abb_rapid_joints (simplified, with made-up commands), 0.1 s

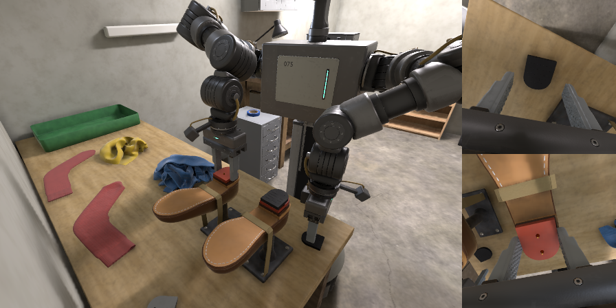R joints 116 -3 -117 78 -67 31 -1, 562 -21 188, 0 0 -100, -13 -99 0, 50. L joints 108 25 -127 112 -57 4 88, 482 211 53, 0 0 -100, 100 9 0, 69. Torso joints 689. Base. Camera 962 318 537, -68 -54 -49, -61 79 -3
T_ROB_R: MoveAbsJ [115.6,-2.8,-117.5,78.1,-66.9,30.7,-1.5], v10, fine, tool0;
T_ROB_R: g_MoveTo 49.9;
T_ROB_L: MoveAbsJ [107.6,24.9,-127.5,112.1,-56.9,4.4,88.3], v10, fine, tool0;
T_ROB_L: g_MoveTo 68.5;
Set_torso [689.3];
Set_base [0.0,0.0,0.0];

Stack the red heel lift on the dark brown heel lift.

T_ROB_R: g_MoveTo 66.9;
Set_base [-0.1,0.0,0.0];
